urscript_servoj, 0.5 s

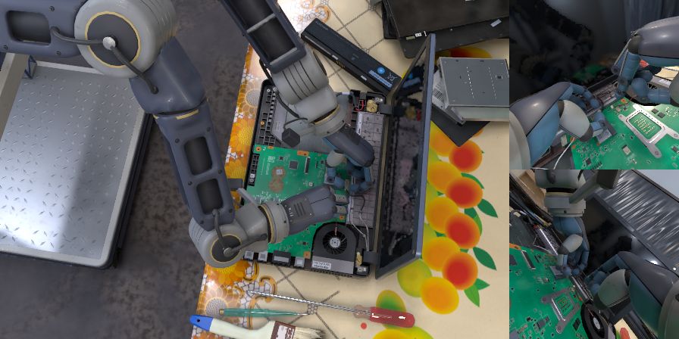R joints -5 81 -39 84 -33 -81 42, 858 -210 53, 55 29 -79, 70 37 62, 0, tips 17 37 67, 14 40 105, 5 37 62, -8 34 56. L joints -10 79 15 62 122 14 -107, 879 -171 21, 3 -57 -82, -99 11 -11, 4, tips 15 -27 91, 18 -49 92, 6 -38 54, -9 -36 48. Torso joints 548. Camera 791 -483 936, -8 33 -94, 99 16 -2
servoj([-0.0841, 1.4064, -0.6723, 1.4665, -0.5824, -1.4053, 0.7328]) # right
rq_move(255) # right
set_thumb([0.017, 0.037, 0.067]) # right
set_index([0.014, 0.040, 0.105]) # right
set_middle([0.005, 0.037, 0.062]) # right
set_ring([-0.008, 0.034, 0.056]) # right
servoj([-0.1760, 1.3769, 0.2538, 1.0740, 2.1242, 0.2505, -1.8626]) # left
rq_move(244) # left
set_thumb([0.015, -0.027, 0.091]) # left
set_index([0.018, -0.049, 0.092]) # left
set_middle([0.006, -0.038, 0.054]) # left
set_ring([-0.009, -0.036, 0.048]) # left
set_torso([0.548])

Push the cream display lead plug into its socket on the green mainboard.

set_index([0.014, 0.041, 0.105]) # right
set_middle([0.005, 0.036, 0.063]) # right
set_ring([-0.009, 0.034, 0.056]) # right
servoj([-0.2435, 1.3574, 0.1495, 1.0737, 2.2514, 0.2459, -1.9354]) # left
set_ring([-0.009, -0.037, 0.048]) # left
